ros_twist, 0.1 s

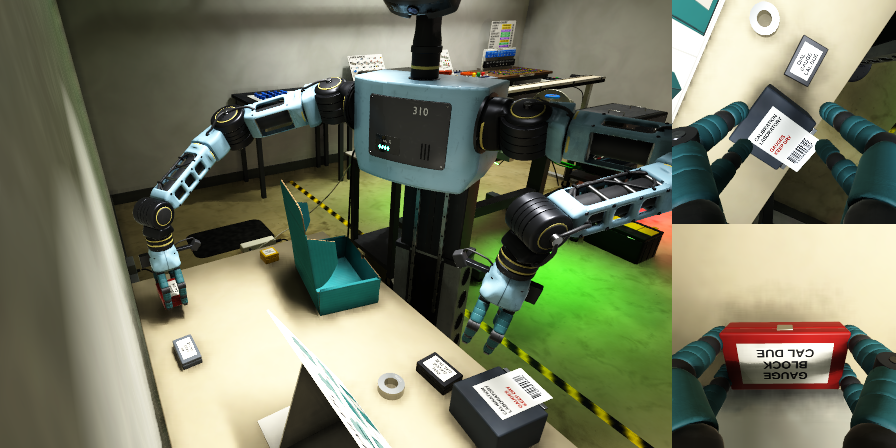R 503 -432 50, 0 0 -100, 33 94 0, 88, tips 19 -51 131, 19 53 132, -19 53 132, -19 -51 132. L 335 295 202, 0 -20 -98, -99 -14 3, 57, tips 19 37 131, 19 -37 131, -19 -37 131, -19 37 131. Base. Camera 928 444 689, -70 -55 -46, -62 79 -1

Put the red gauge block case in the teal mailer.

right_twist: {linear: {x: -0.002, y: 0.000, z: 0.013}, angular: {x: 0.00, y: 0.00, z: 0.00}}
right_gripper: {position: 0.073}
right_thumb: {thumb_x: 0.000, thumb_y: 0.000, thumb_z: 0.000}
right_index: {index_x: 0.000, index_y: 0.000, index_z: 0.000}
right_middle: {middle_x: 0.000, middle_y: 0.000, middle_z: 0.000}
right_ring: {ring_x: 0.000, ring_y: 0.000, ring_z: 0.000}
left_twist: {linear: {x: 0.000, y: 0.000, z: 0.000}, angular: {x: 0.00, y: 0.00, z: 0.00}}
left_gripper: {position: 0.057}
left_thumb: {thumb_x: 0.000, thumb_y: 0.000, thumb_z: 0.000}
left_index: {index_x: 0.000, index_y: 0.000, index_z: 0.000}
left_middle: {middle_x: 0.000, middle_y: 0.000, middle_z: 0.000}
left_ring: {ring_x: 0.000, ring_y: 0.000, ring_z: 0.000}
cmd_vel: {linear: {x: 0.000, y: 0.000}, angular: {z: 0.00}}
